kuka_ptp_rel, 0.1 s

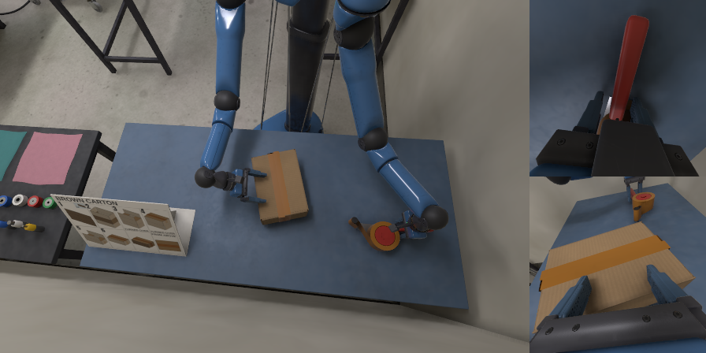R joints -18 41 58 59 -102 92, 550 131 123, -38 76 -53, 89 45 0, 94. L joints 53 39 63 0 -102 66, 428 673 29, 1 0 -100, 88 47 1, 48. Torso joints 619. Base. Camera 782 330 1067, -28 -21 -94, -47 88 -6

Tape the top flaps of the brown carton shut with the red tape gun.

L: PTP_REL {A1 -0.01, A2 0.23, A3 1.30, A4 0.00, A5 -1.53, A6 0.01}
